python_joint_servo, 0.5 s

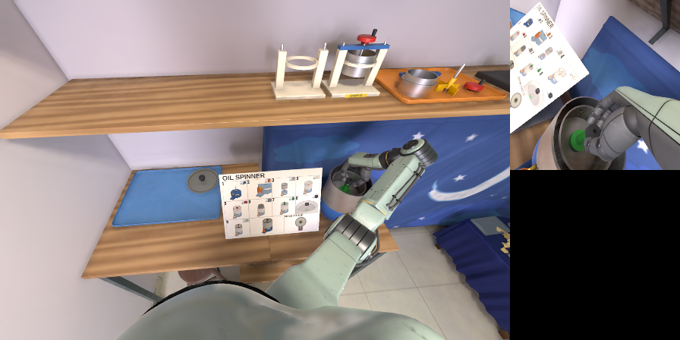R joints 78 54 58 38 -103 -72, 338 -640 1017, 0 -1 -100, 100 9 0, 24, tips 20 33 148, 31 75 150, 8 77 150, -14 51 67. Torso joints 648. Base. Head -30 47. Camera 99 -41 1628, 59 -34 -73, -50 -86 0
arm.servo_j([1.369, 0.943, 1.011, 0.662, -1.801, -1.260])
arm.gripper.move(0.024)
arm.move_thumb(0.020, 0.033, 0.148)
arm.move_index(0.031, 0.075, 0.150)
arm.move_middle(0.008, 0.077, 0.150)
arm.move_ring(-0.014, 0.051, 0.067)
torso.move(0.648)
base.move(0.000, 0.000, 0.000)
head.move(-0.527, 0.823)

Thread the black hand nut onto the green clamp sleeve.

arm.servo_j([1.369, 0.939, 1.000, 0.660, -1.790, -1.269])
arm.gripper.move(0.009)
arm.move_thumb(0.021, 0.046, 0.145)
arm.move_index(0.030, 0.068, 0.148)
arm.move_middle(0.008, 0.072, 0.147)
